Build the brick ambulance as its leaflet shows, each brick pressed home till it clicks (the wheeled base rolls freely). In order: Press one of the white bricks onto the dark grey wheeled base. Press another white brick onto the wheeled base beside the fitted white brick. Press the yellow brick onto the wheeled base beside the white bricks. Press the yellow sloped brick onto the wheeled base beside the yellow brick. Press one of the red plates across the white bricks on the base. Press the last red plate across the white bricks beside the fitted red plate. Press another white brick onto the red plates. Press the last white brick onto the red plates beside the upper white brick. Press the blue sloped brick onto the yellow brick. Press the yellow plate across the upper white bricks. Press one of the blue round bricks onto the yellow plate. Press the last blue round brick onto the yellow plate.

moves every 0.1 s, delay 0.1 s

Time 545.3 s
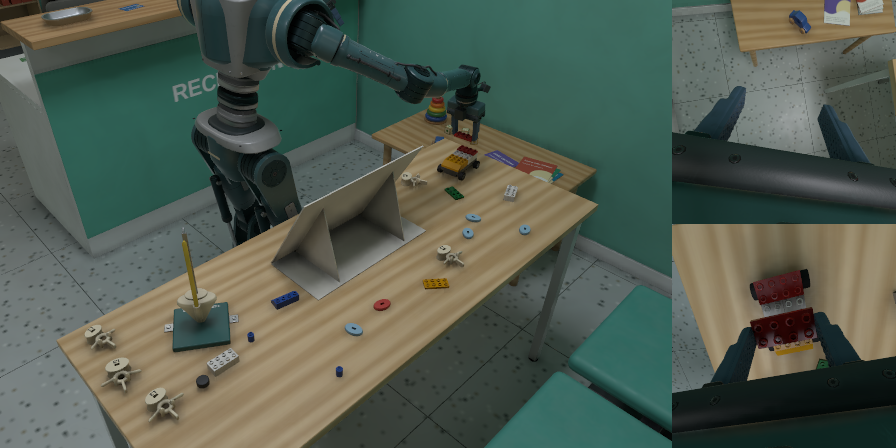C537 R607726670511599512577499436063e553656608 L502671793549585519537499407078e406648763

R500522500e500521501 L500522500e500521500
R500517500e500519499 L500517500e500519500
R500510500e501514497 L500509500e501514501
hold
R500499500 L500500500
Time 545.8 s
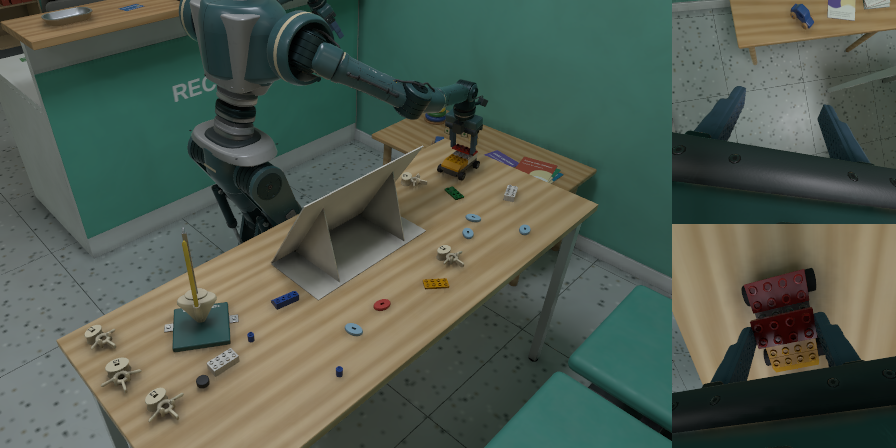C537 R607735670512599512577499436063e553664608 L502680793549585519537499407078e406656763

hold
hold
R500502500500499500500
R501506500501499500500
R501509501501499500500
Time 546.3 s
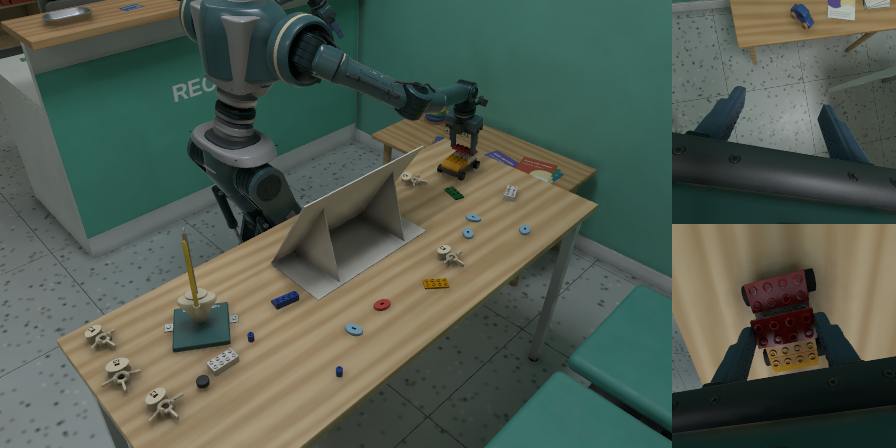C537 R607735670512599512577499437063e553664608 L502680793549585519537499407078e406656763

R501509501
R500506500
R500503501
R501501501
R501502501
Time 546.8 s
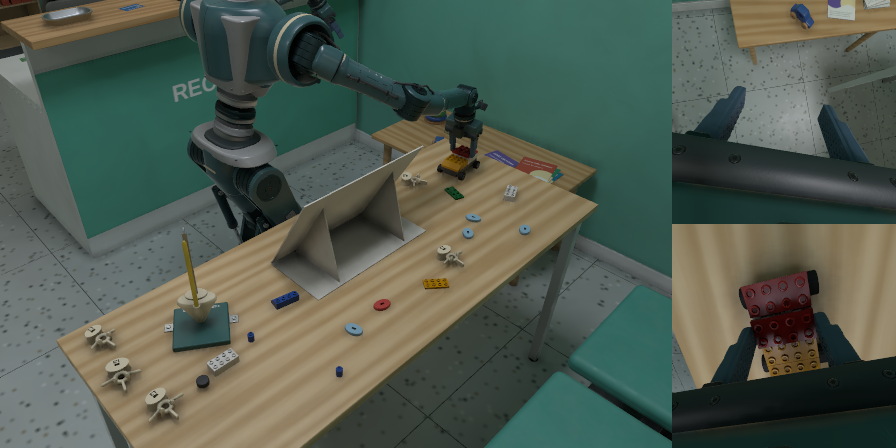C537 R607739671511599513578499437063e552666610 L502680793549585519537499407078e406656763

R500504501
R500503500
hold
hold
hold
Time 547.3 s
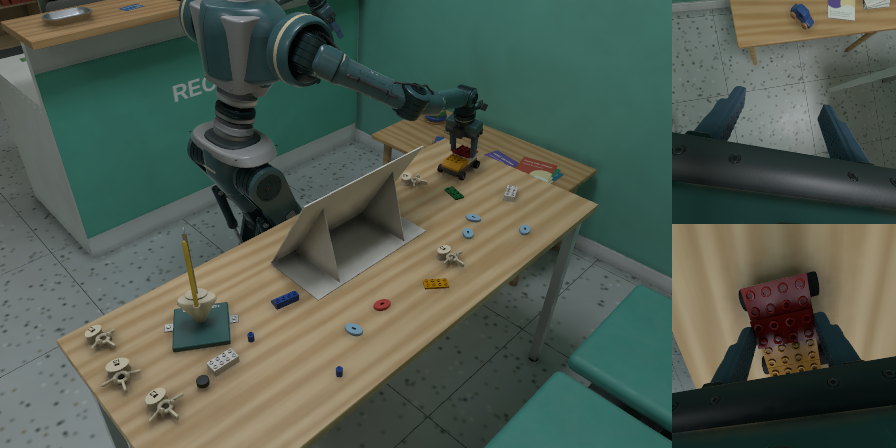C537 R608739671512598513578499437063e552666610 L502680793549585519537499407078e406656763

hold
R500511500
R500518500499500501500
R498523498
R498525497
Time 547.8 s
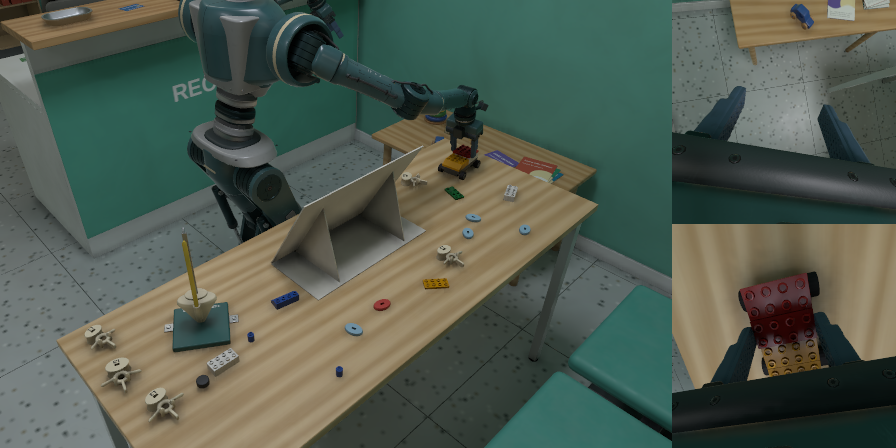C537 R608740672512598514578499437063e552666613 L502680793549585519537499407078e406656763

R496525496498500503500
hold
R495525495497500502500
R495525494496500501500
hold
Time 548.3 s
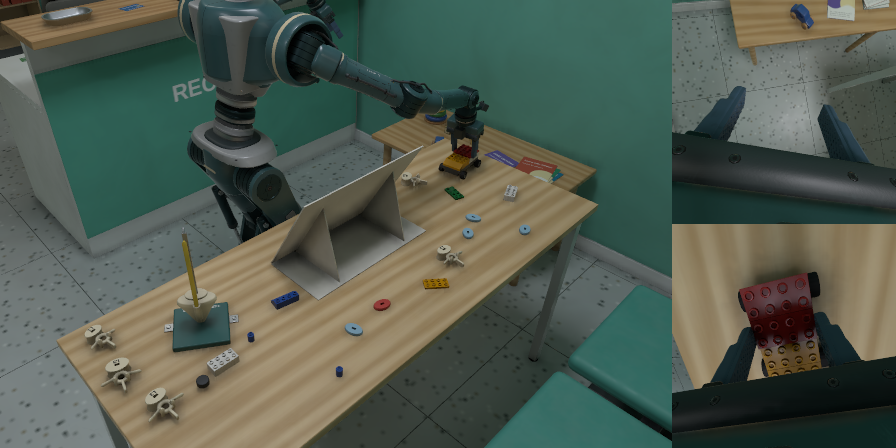C537 R609740673513598515578499437063e552666614 L501680793549585519537499407078e406656763

hold
hold
hold
hold
R496509496
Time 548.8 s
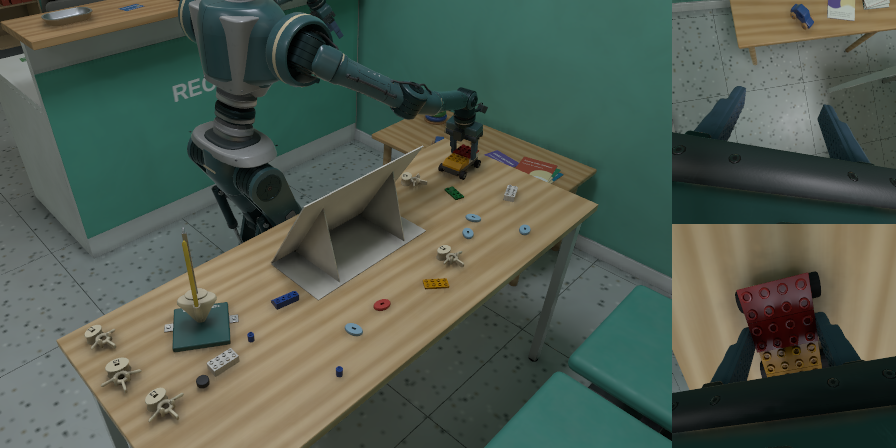C537 R609742672513598513578498437063e551667614 L501680793549585519537499407078e406656763

R496502496499500502500
R497500497
hold
R499500500500500501500
hold
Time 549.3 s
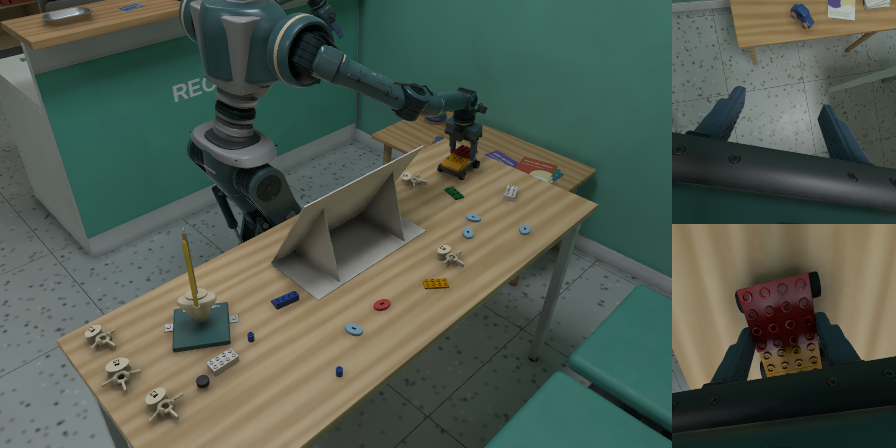C537 R608741671512599512578499437063e552666612 L502680793549585519537499407078e406656763

R500500500501500501515
hold
hold
hold
hold
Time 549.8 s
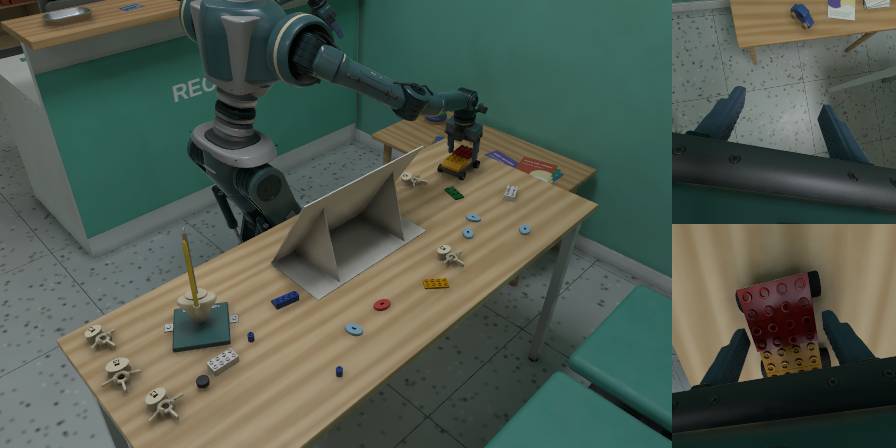C537 R608741671511599513578500437078e552666612 L502680793549585519537499407078e406656763

hold
R500484500
R500467501
R500456500
R500451500
R501447500
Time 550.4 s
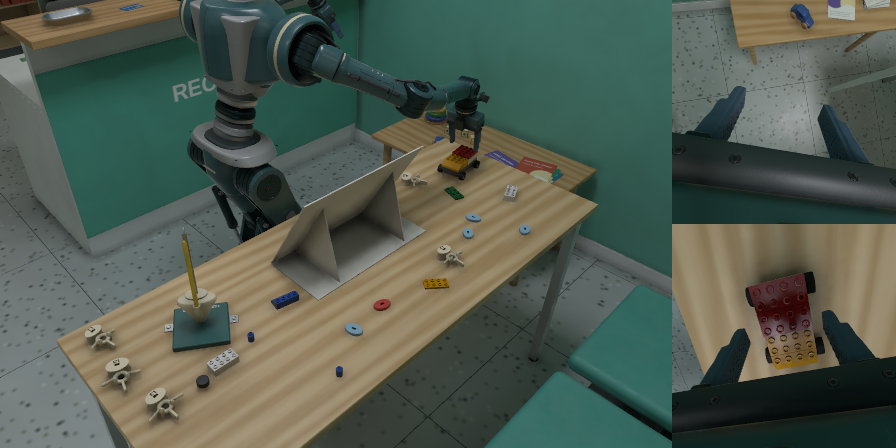C537 R608726671511599513578500437078e555660606 L502680793549585519537499407078e406656763

R500447501
R500447501
R500448500
R500449500
R500449500
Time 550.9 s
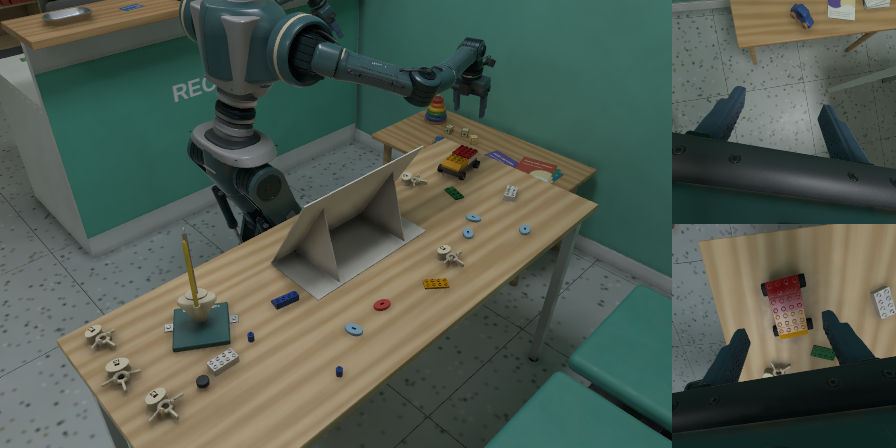C537 R608697671511599513578500437078e558649603 L502680793549585519537499407078e406656763

R500453500
R500460500
R500467501
R500474501
R500486500
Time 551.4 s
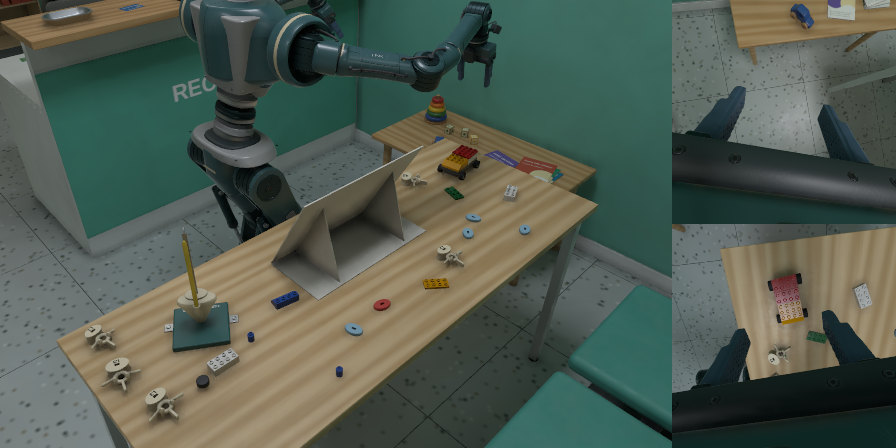C537 R608674671511599513578500437078e560640606 L502680793549585519537499407078e406656763

hold
hold
hold
hold
B498502495
B490509482
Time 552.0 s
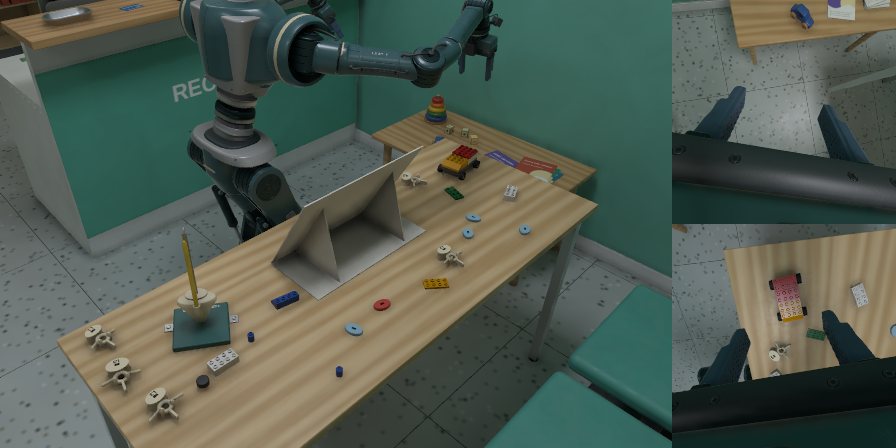C537 R608672671511599513578500437078e559640605 L502680793549585519537499407078e407656763

B481518464
B473525450
B469528442
B469529442
R500500500 B474525449
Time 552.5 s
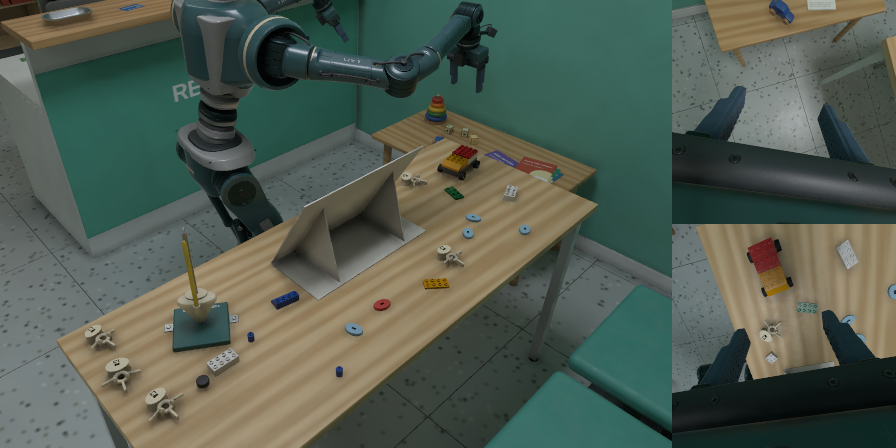C537 R593671642513599511566500425078e531640583 L510680780551585510521499402078e411656767

B481518463
B490509481
B495501493
B491494496
B480489491
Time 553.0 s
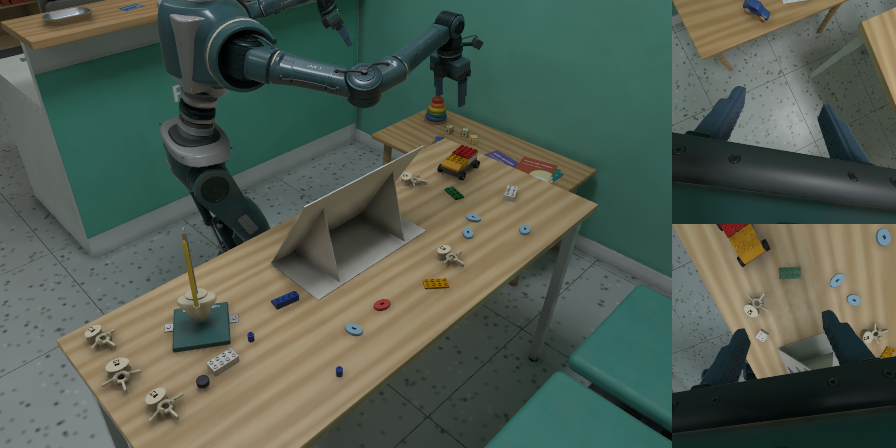C537 R582672626514599509558500419078e518640574 L513681771552585505511499401078e412656766

B469485485
B460482481
B453479478
B448476474
B444474472
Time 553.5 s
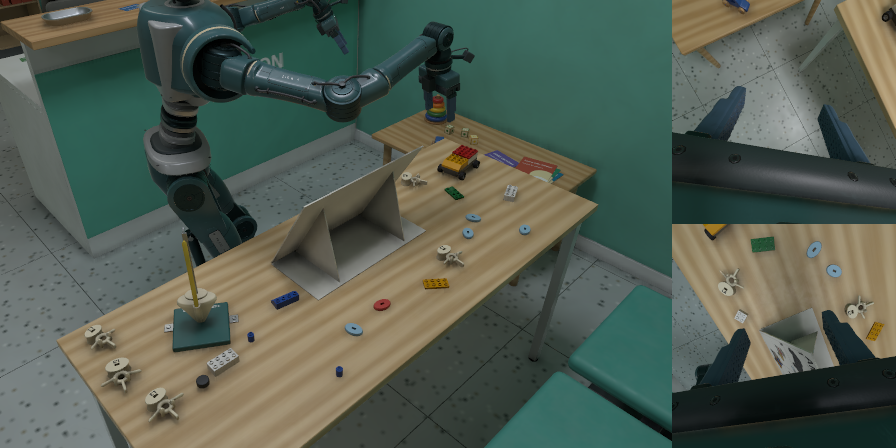C537 R567672596514599508553499415078e497640545 L508681746552585502505499400078e407656746

B442473472
B441473472
B443474472
B447476474
B452478476
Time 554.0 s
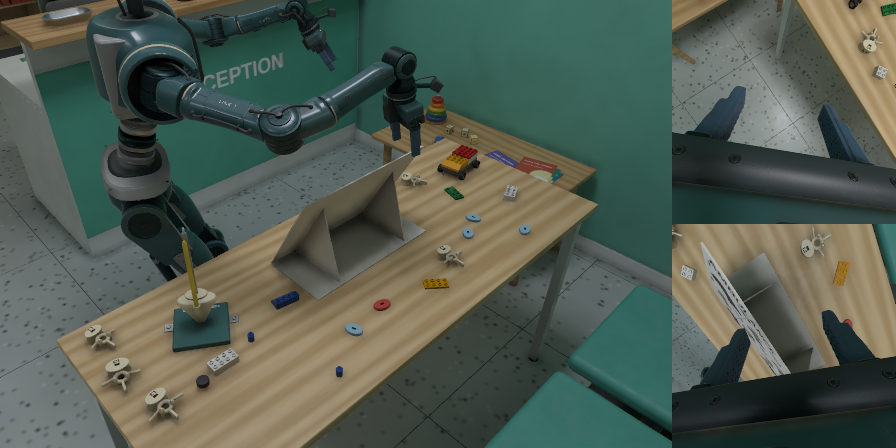C537 R539671550516599507543500410078e465640509 L497680706552585496494499400078e396656717

B459481480
B467485484
B477489488
B486493493
hold
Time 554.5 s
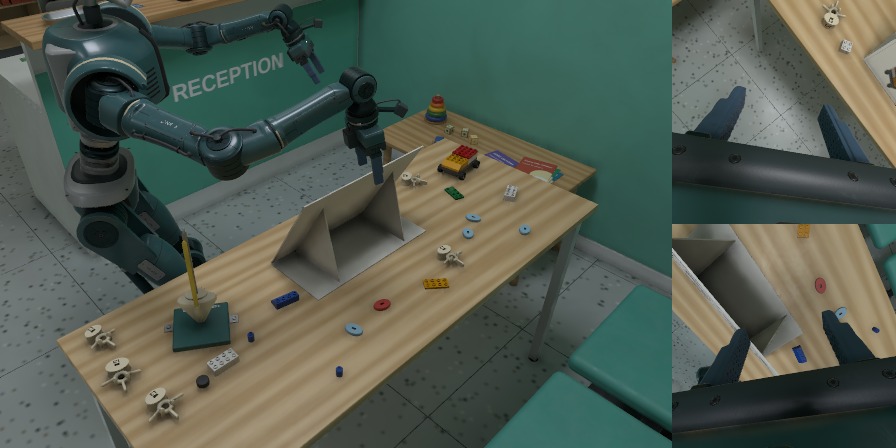C537 R520671525516599506537500407078e446640491 L488680683552585493487500401078e390656703

hold
hold
hold
hold
hold
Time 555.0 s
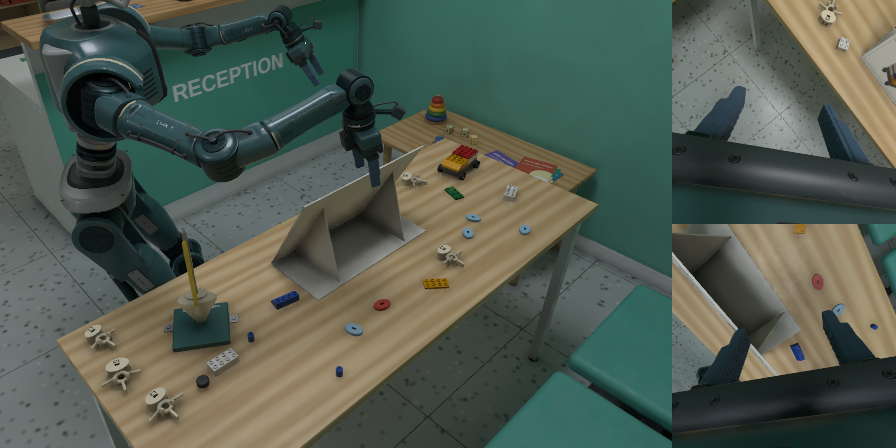C537 R520672525516599506537500407078e446640491 L488680683552585493487499401078e390656703

hold
R495508490500497500503
R489516478500492499500
R486521472501487499500
R485522472501484499500
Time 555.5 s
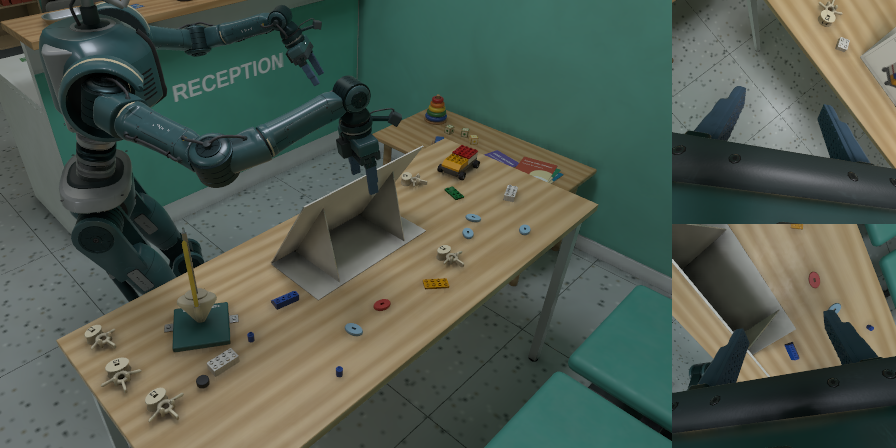C537 R517676519516598507545499411081e441643483 L488680683552585493487499401078e389656703

R485523471501482499500
R485523471501481499500
R485523471501482499500
R484523471501482499500
R483522471501481499500
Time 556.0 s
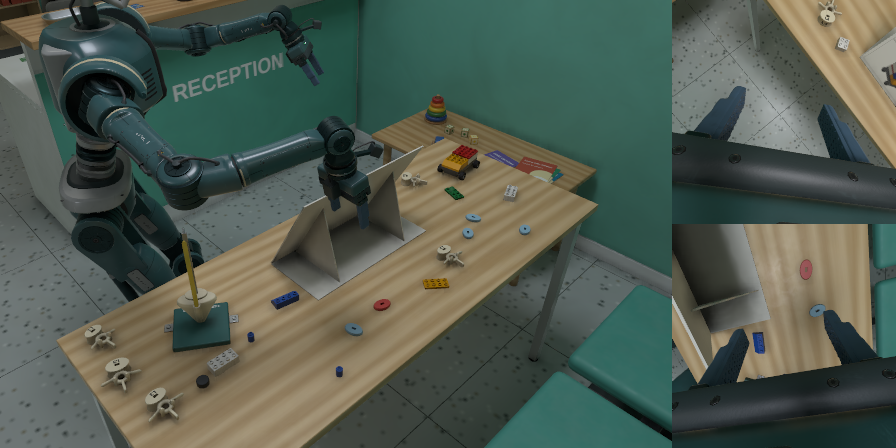C537 R508689502514598514573499431081e428645471 L488680683552585493487499401078e389656703

R481522472501482500500
R479523473501482500500
R478523474501481499500
R477521475501481499500
R475521476501482500500
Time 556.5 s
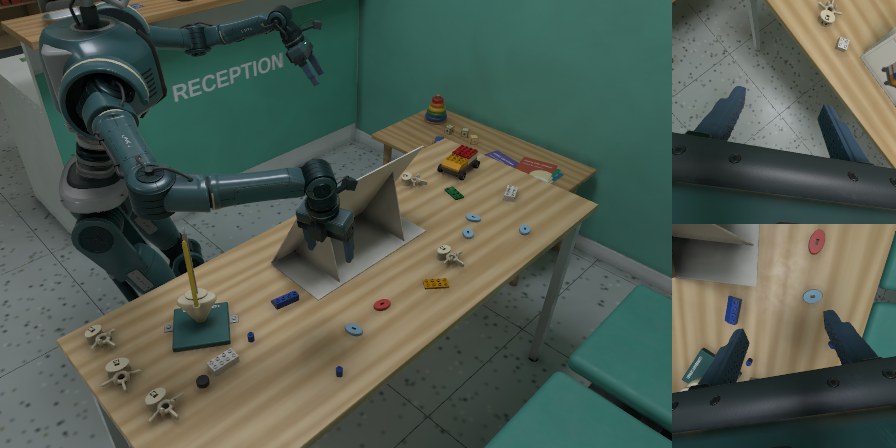C537 R497702487509597521592499461081e417643463 L488680683552585493487499401078e389656703

R473521477501482500500
R472521478501481500500
R470520480502481500500
R469520481502482500500
R469519482501482500500
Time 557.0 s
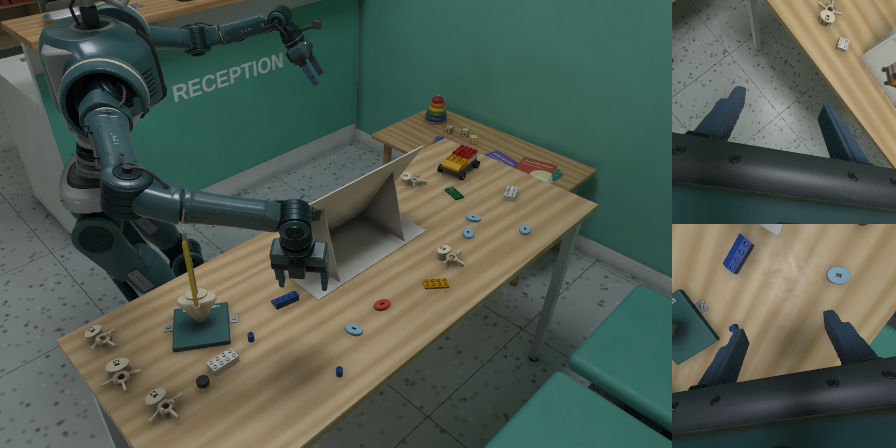C537 R482714475502597525600499496081e408638458 L488680683552585493487499401078e389656703

R468519482501481501500
R467519482501481501500
R467519483501481500500
R467519483501482501500
R466520483501482501500
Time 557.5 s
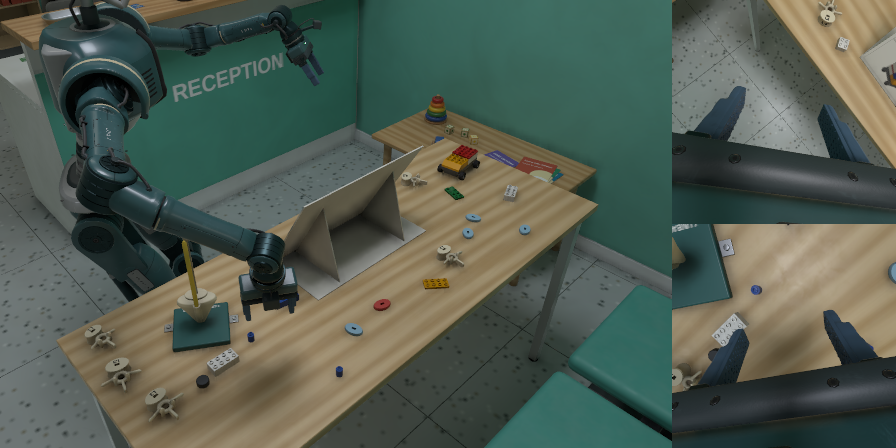C537 R464724465492596526595500531081e403633456 L488680683552585493487499401078e389656703

R467520483501481501500
R468520483501481501500
R471520486501483501500
R476520489501486501500
R482520494501489501500
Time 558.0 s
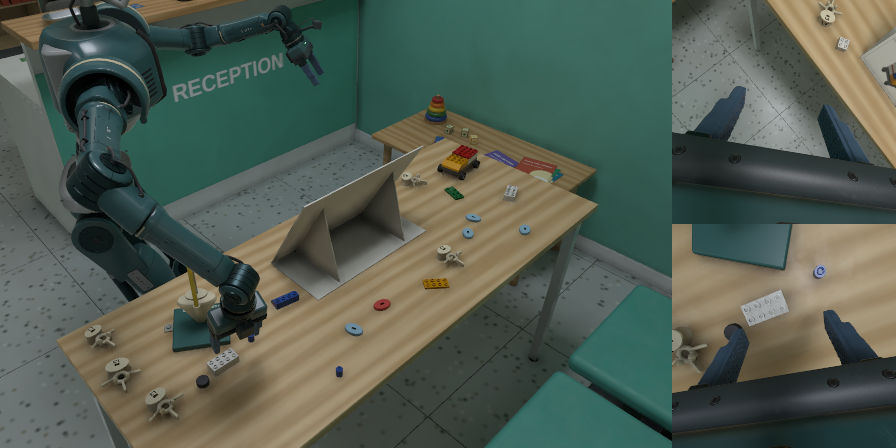C537 R446736457482595524579500561081e402633456 L488680683552585493487499401078e389656703

R488518499500493500500
R494511501
hold
hold
R500500500
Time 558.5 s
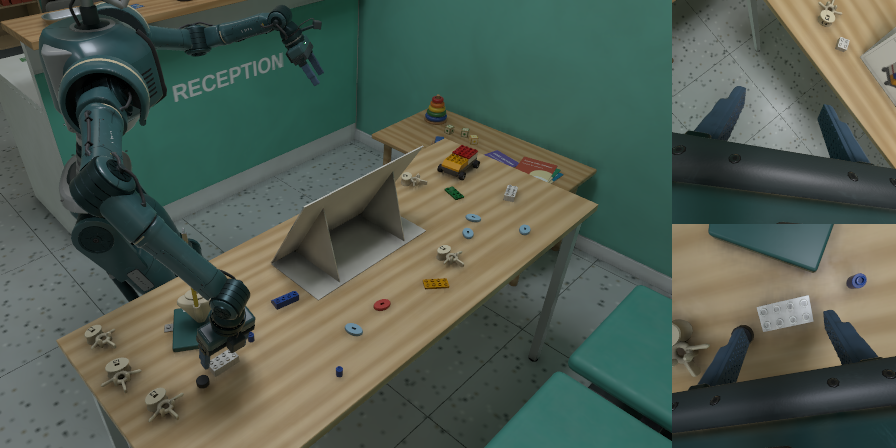C537 R442742456480595522574500568081e402635456 L488680683552585493487499401078e389656703

R500502500500500500488
R498512503500499500500
R497521505
R497521505
R497516504
R498509502
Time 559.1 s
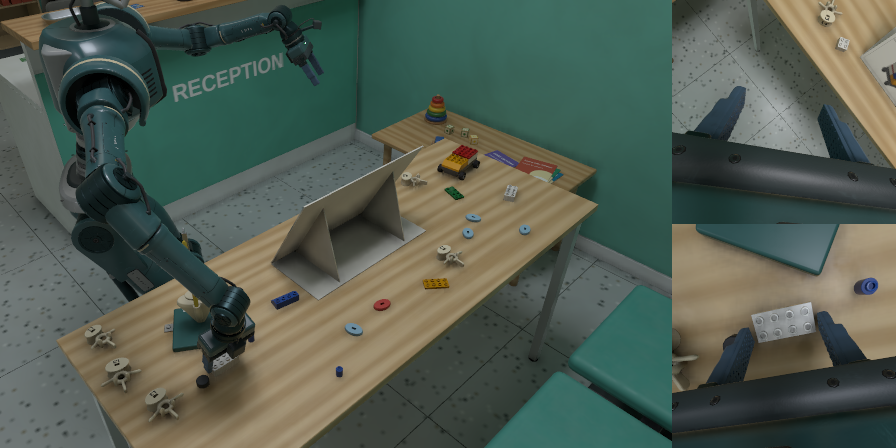C537 R441750458479595522573500568069e404641457 L488680683552585493487499401078e389656703

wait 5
R501500500
hold
R501500501
hold
hold
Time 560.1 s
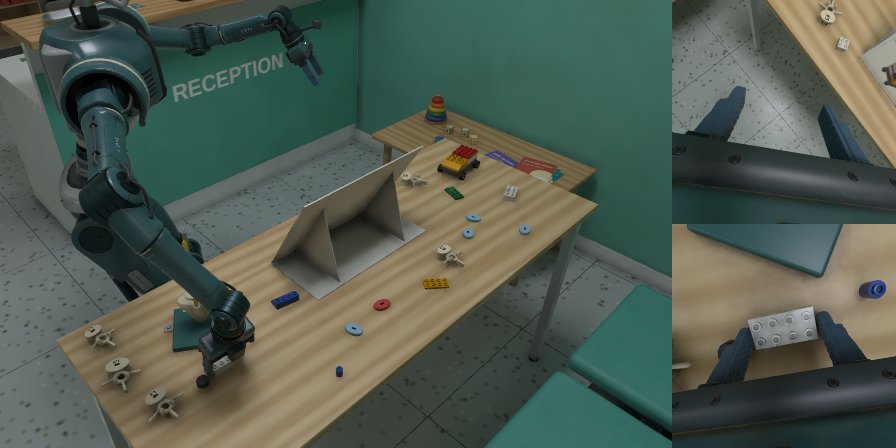C537 R441751458479595522573500568069e404642457 L488680683552585493487499401078e389656703

R500500500500500501460
R500500500500500501460
R500500500500500500460
R500500500500500500490
R500500500500500500490
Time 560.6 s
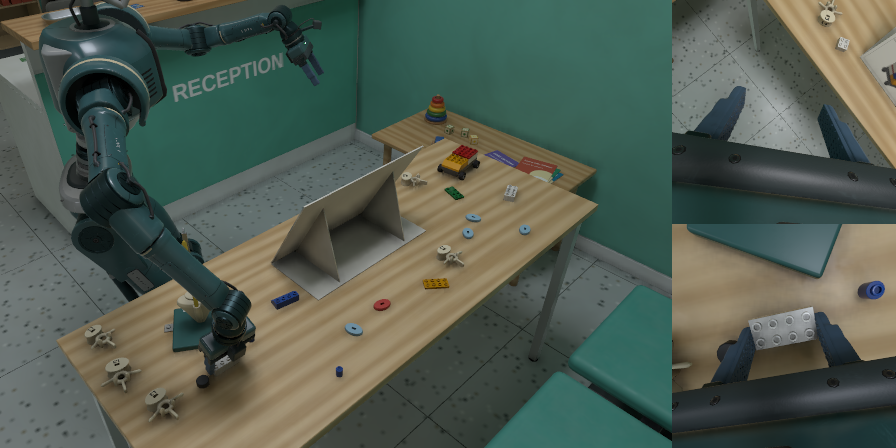C537 R441751458479595522573500568062e404642457 L488680683552585493487499401078e389656703

R500500500500500500490
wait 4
R500485500
R500469500
R500458500
R500454500
R500451500
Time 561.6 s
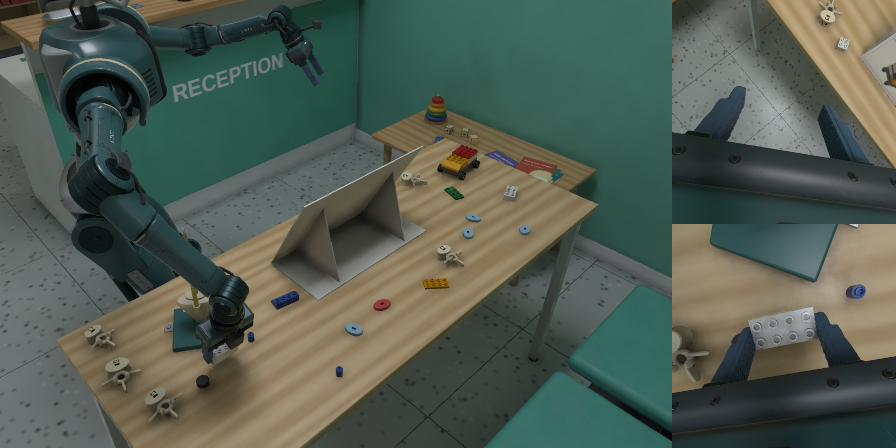C537 R441737458479595522573501568062e400629455 L488680683552585493487499401078e389656703

R500450500e483467499
R500451500e482472500
R500451500
R500451500
R500451501
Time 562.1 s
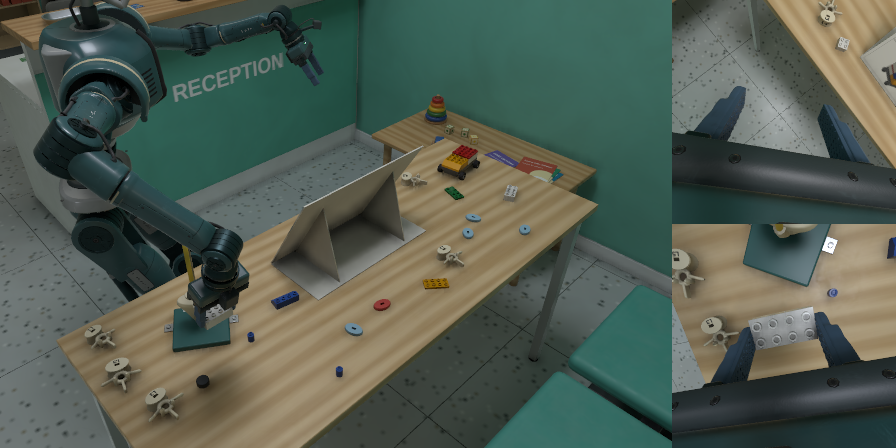C537 R441709458479595522573501568062e391612455 L488680683552585493487499401078e389656703

R500451501
R500450500
R500451500
R500452500
R500458500
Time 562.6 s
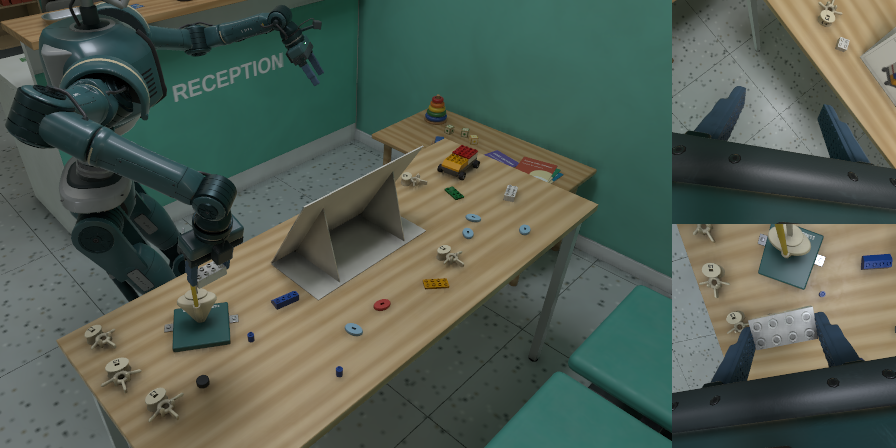C537 R441681458479595522573501568062e383601458 L488680683552585493487499401078e389656703

R501463500
R501469500
R500476500
R500487500
hold
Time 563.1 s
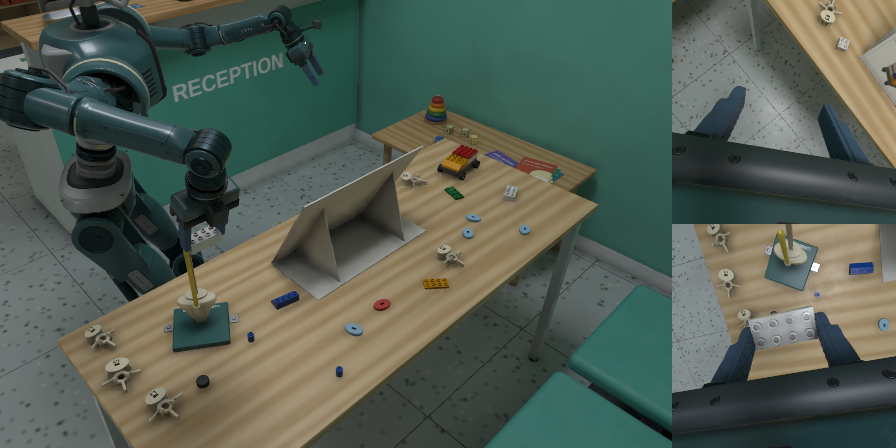C537 R441664458479595522573501568062e380597460 L488680683552585493487499401078e389656703

hold
hold
hold
hold
R499501500
hold
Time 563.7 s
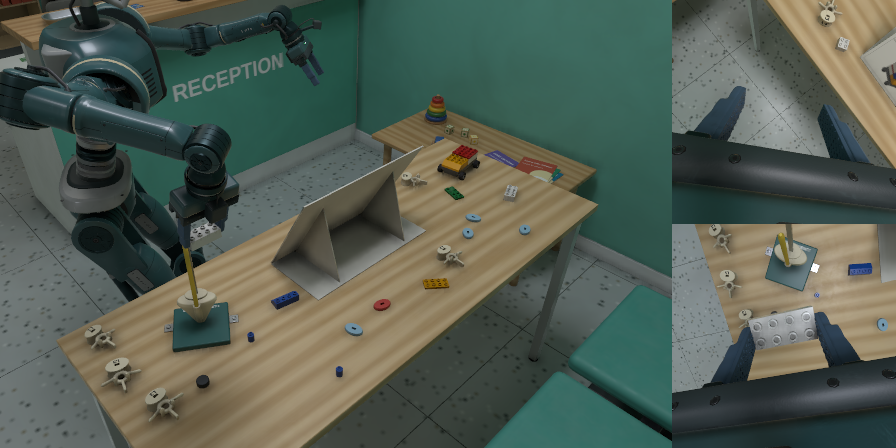C537 R441664458478595522573501568062e380597460 L488680683552585493487499401078e389656703

hold
hold
B502501500
B508505501
B517510502
R502499502500500500500 B526515502
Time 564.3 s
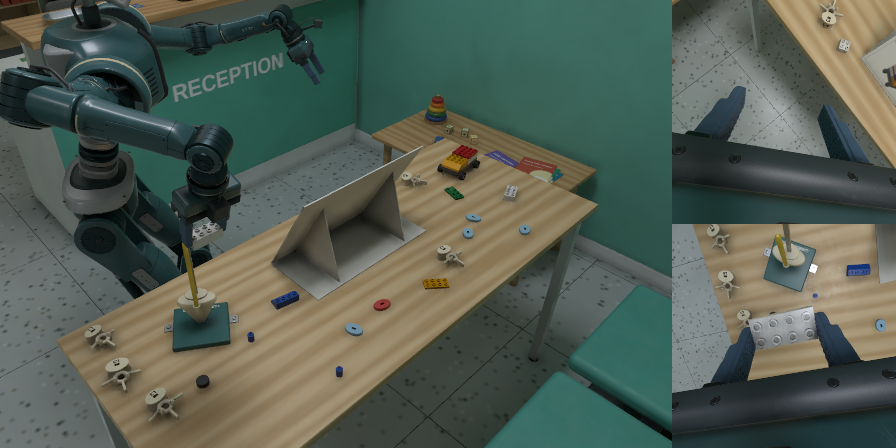C537 R443664461479595522573500569062e383597463 L490680686552585493487500401078e392656706

B534519503
R501500501 B540523503
B546526504
B550529504
B554531505
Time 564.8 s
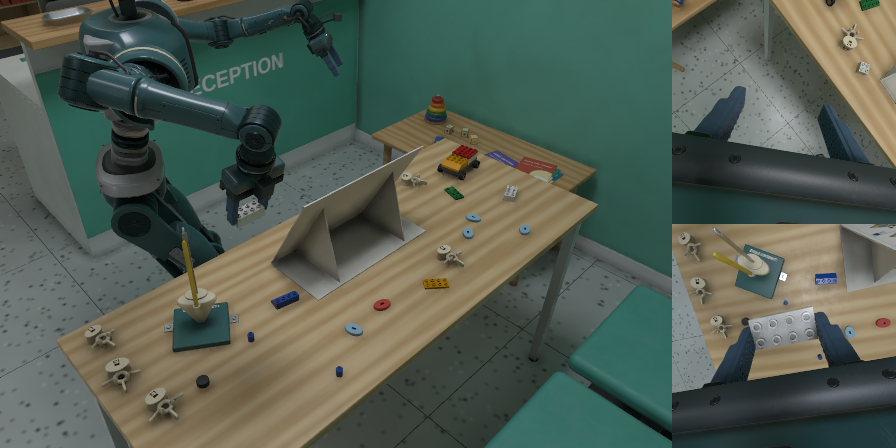C537 R465664481478595522572500570062e404597482 L508680707552585494489499401078e409656726

B556533505
B558534505
B556533505
B554531505
B552530505
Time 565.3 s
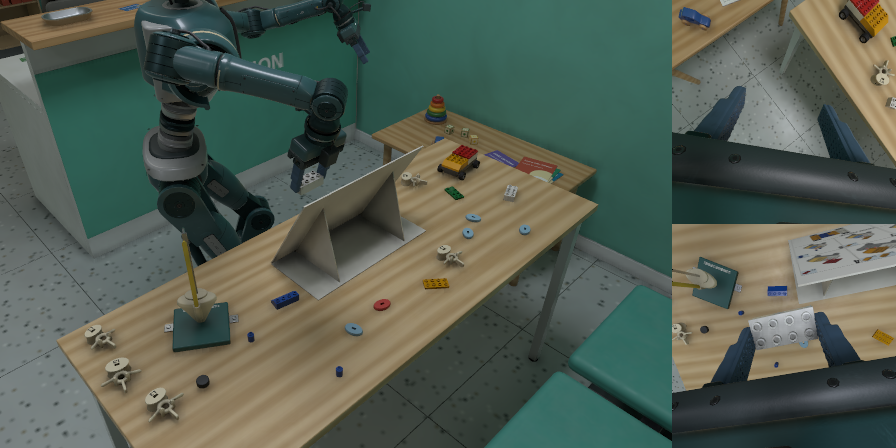C537 R492664510478595521570500571062e432597509 L532681736552585494491499400078e433656753

B548528504
B543525504
B536520503
B529516503
B522512502
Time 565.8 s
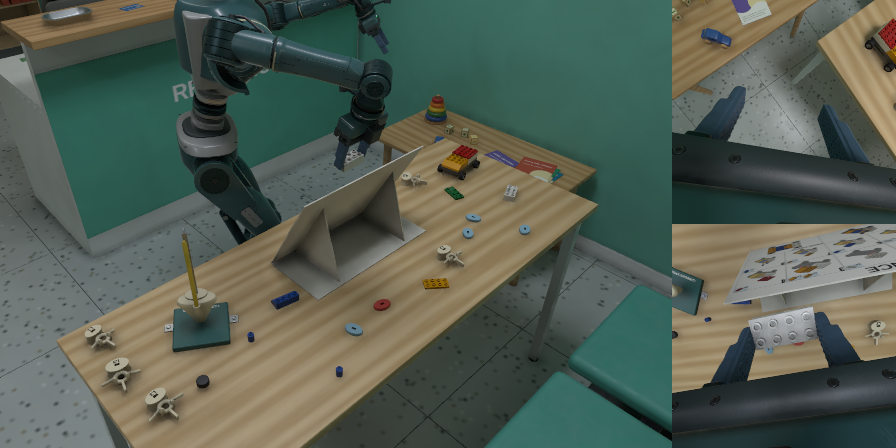C537 R512664530477595521569501572062e451597528 L548681757552585495492499400078e449656772

B513508501
R499500499 B505503501
B503500509
B508500523
B515502538
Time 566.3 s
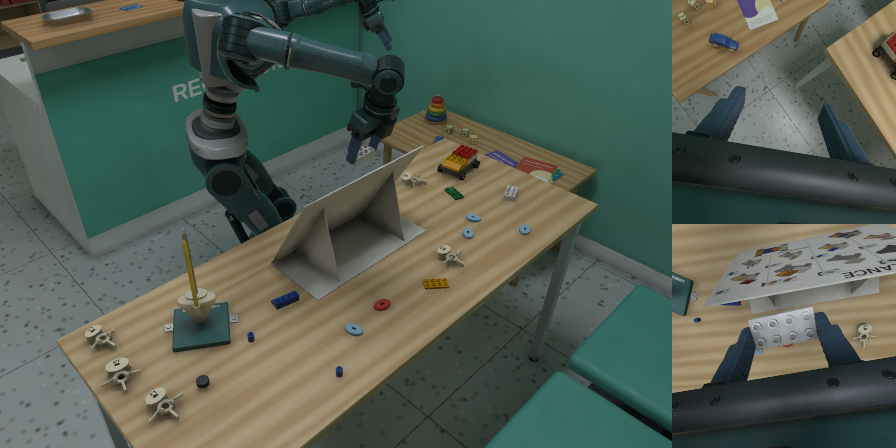C537 R520664535477595521567500574062e459597533 L548680764553585497495500400078e449656776

B521503551
B525504560
B527505566
B528505570
B528504569
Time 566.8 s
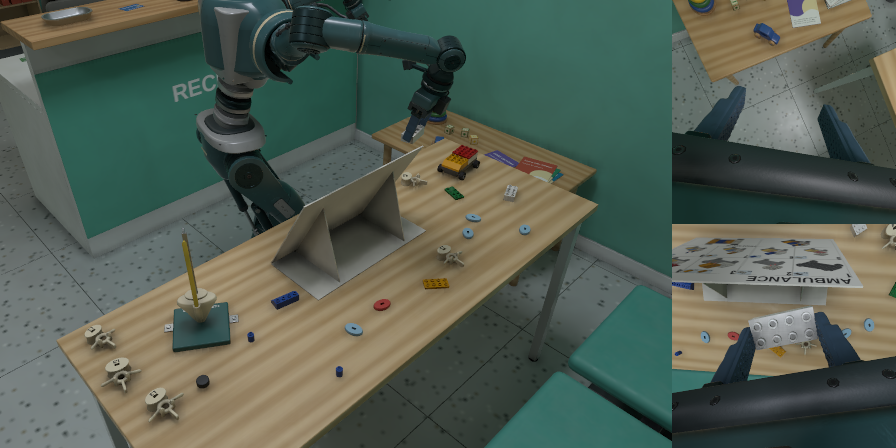C537 R556664569473595514548500588062e498597552 L530680798552585509519499402078e431656786

B526504565
B522504557
B518503547
B514502535
B508501520
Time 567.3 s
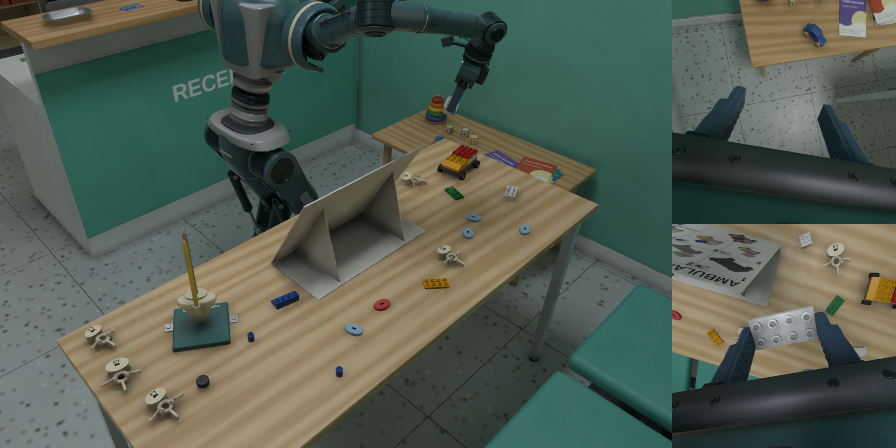C537 R580664604470595508529501596062e527597576 L509681823549585519538499408078e413656791

hold
hold
hold
hold
hold
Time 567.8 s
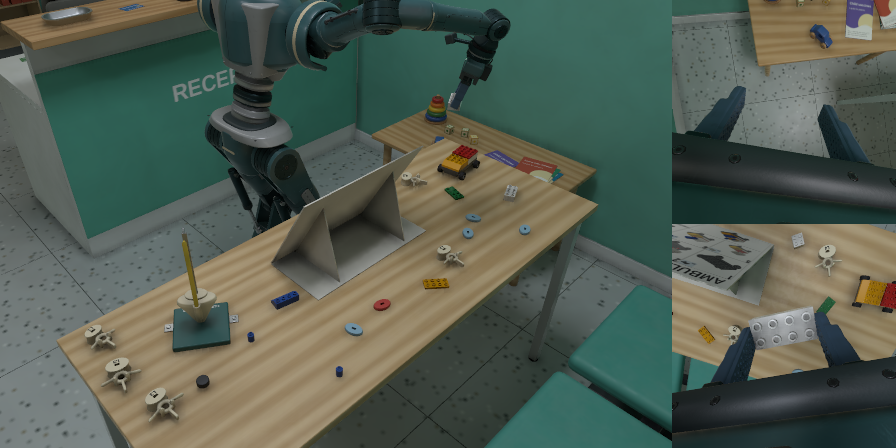C537 R581664606470595508528500596062e528597577 L507681824548585520539499408078e413656791

hold
hold
R508505505500503500500
R515510511500507500500
R517511512500513500500
R517510512500517500500
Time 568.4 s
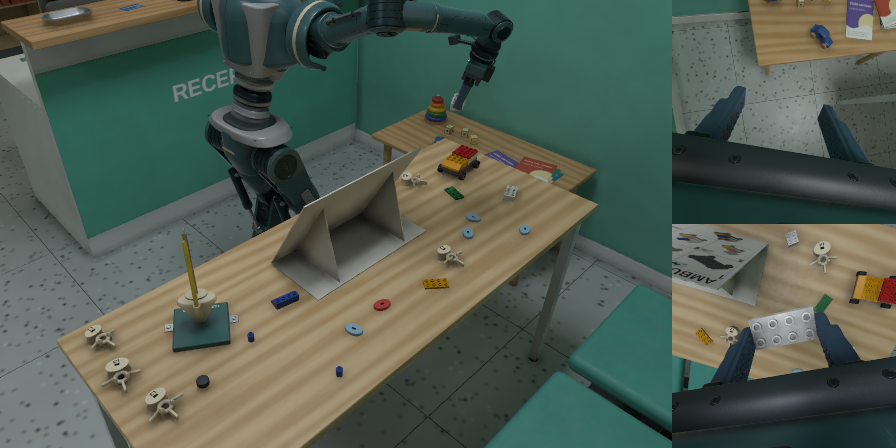C537 R586667609471595510535501594062e533600578 L508680824548585520539499408078e413656791

R516509511500518500500
R516509511500519499500
R516510511500519499500
R516510511500518500500
R516509511500518500500
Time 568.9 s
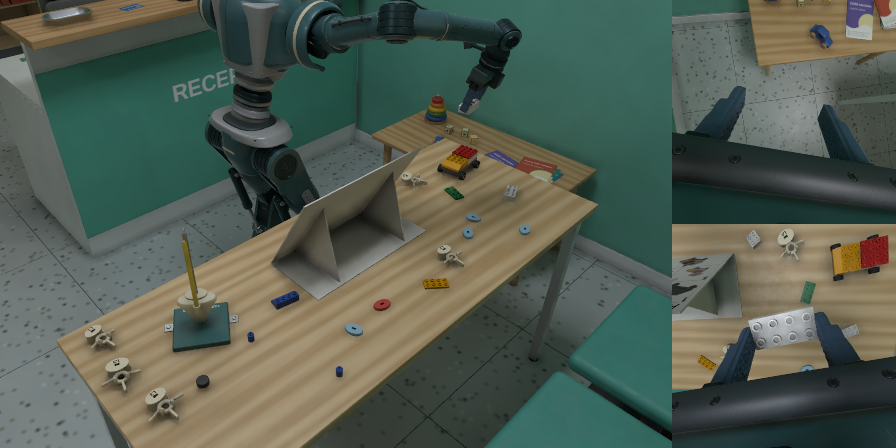C537 R595672615476595520566501575062e539605580 L507680824548585520539499408078e413656791

R516509511500518499500
R516510511500519499500
R516510511500519500500
R516509511500518500500
R517509511500518499500
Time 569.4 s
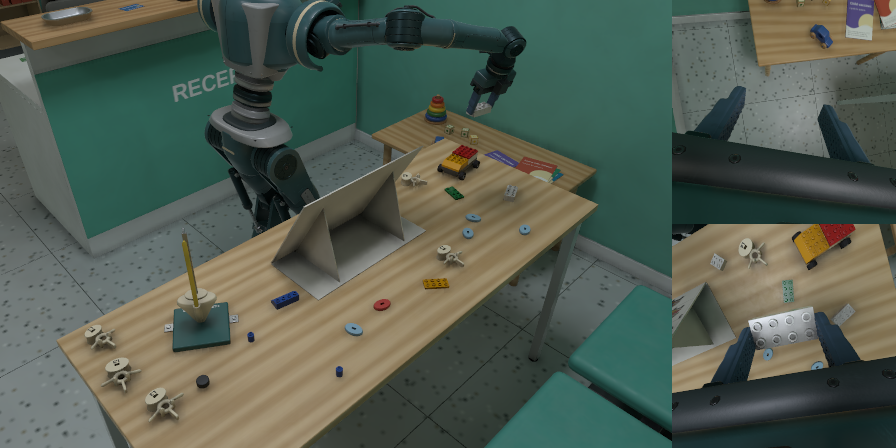C537 R603677622484595527588501547062e543610582 L507680824548585520539499408078e413656791

R517510511500519499500
R516510510501519500500
R516509510501518500500
R517509510500518499500
R516510510500518499500
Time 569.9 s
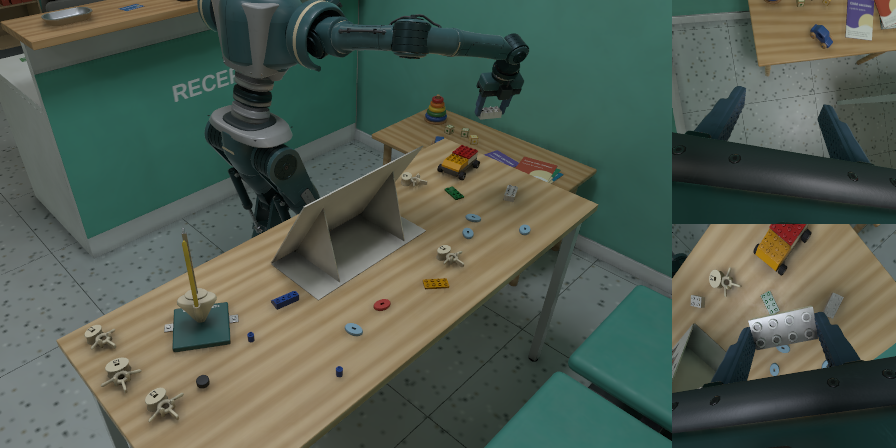C537 R613683628495595531599501513062e547616584 L507680824548585520539499408078e413656791

R516510511500519500500
R516510511500519500500
R515511511500518500500e506516504
R513511511500518500500e505528502
R512512511500519500500e503549502
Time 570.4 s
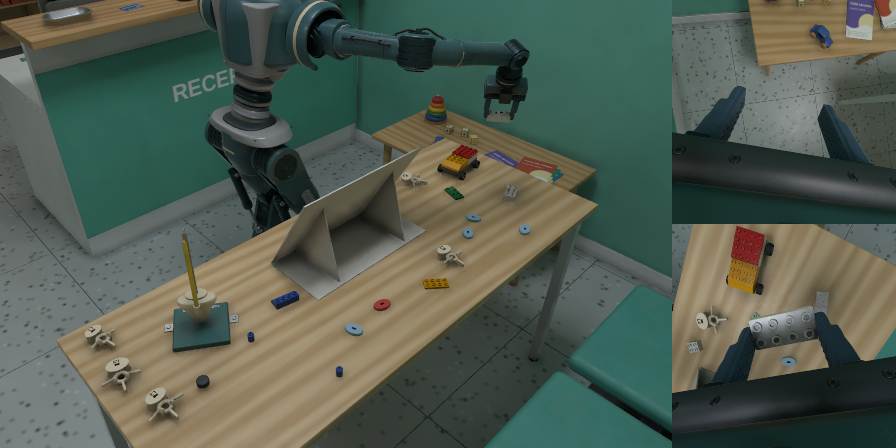C537 R621688634506595530597501478062e551627586 L507680824548585520539499408078e413656791

R513512512500519499500
R511513511499518500500
R506506509500510500500
R502502503500503499500
hold
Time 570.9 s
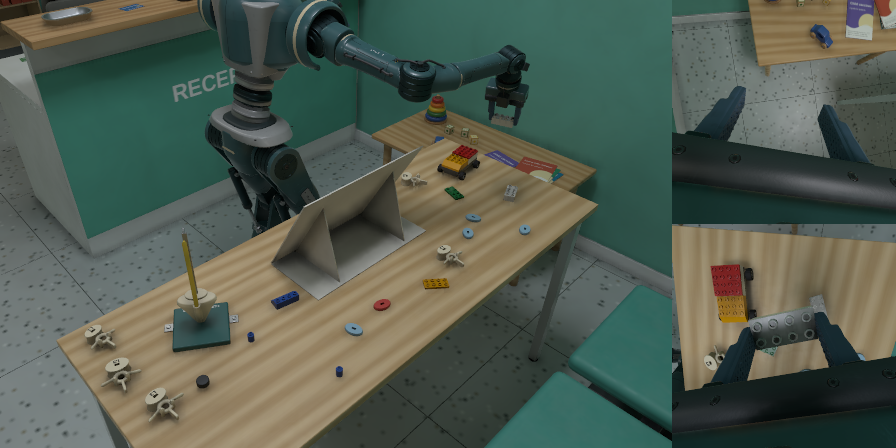C537 R626694639514595527588501452062e552642588 L508681824548585520539499408078e412656791

hold
hold
hold
hold
R499499499
hold
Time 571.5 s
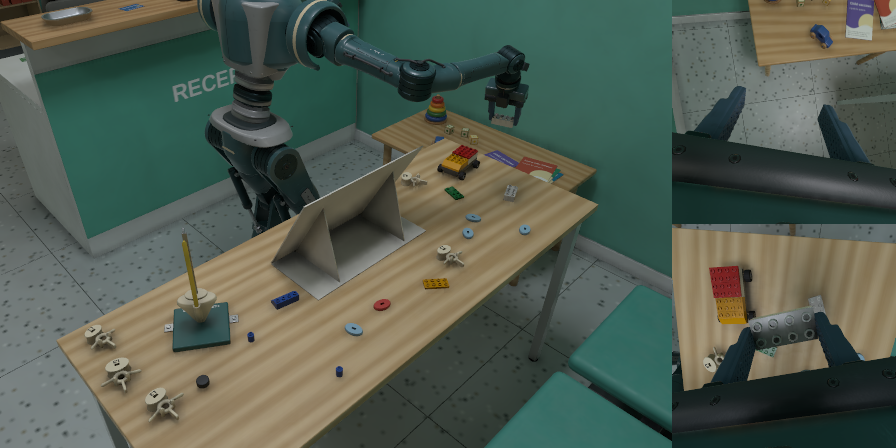C537 R626693639515595527588500452062e552641588 L507680824548585520539499408078e412656791

R500500500
hold
hold
R503506506500508500500
R506512511500516500500
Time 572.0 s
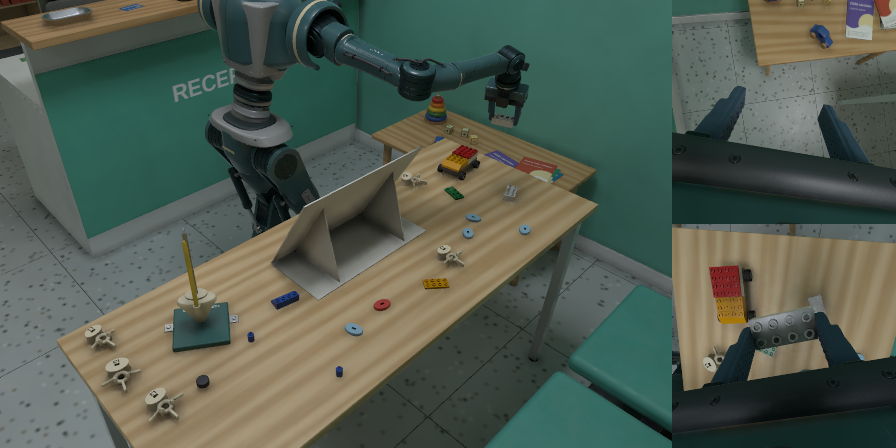C537 R627694640516595527585500448062e552643589 L507680824548585520539499408078e412656791

R506514514500519500500
R505514514500519500500
R503514514500518500500
R502514513500518500500
R500514513500519500500
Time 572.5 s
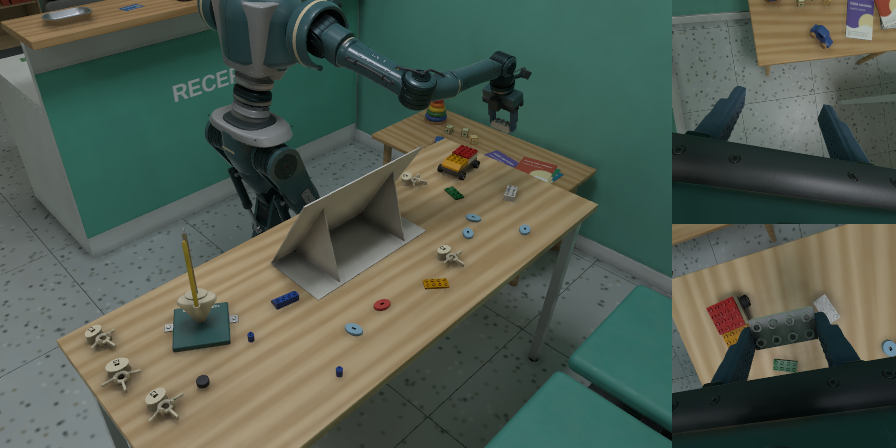C537 R629702647524595519562501421062e554651594 L507680824548585520539499408078e412656791

R498514513500519500500
R496514513500518499500
R495513513500518499500
R494514512500519500500
R493513512500519500500
